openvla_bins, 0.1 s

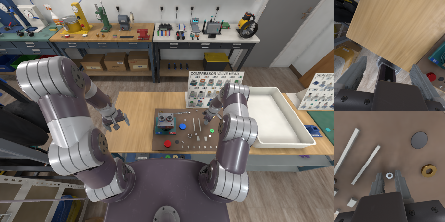R 308 84 940, 0 58 81, 67 -60 43, 25. L -281 88 715, 0 56 83, 93 -31 21, 94. Base. Head 0 55. Camera 852, 0 -57 -82

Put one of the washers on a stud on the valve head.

128 130 130 128 128 128 68 128 128 128 128 128 128 255 128 128 128 128 128
